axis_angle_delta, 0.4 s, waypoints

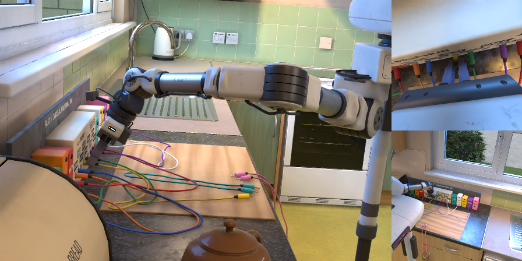R 891 53 60, 48 0 -88, -1 -100 0, 10. Base. Camera 705 1407 456, -4 -97 -22, -100 3 7

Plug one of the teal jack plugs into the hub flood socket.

position: -0.2 0.0 -0.1; rotation: 0.34 0.33 0.88 0.2; gripper: 2.5
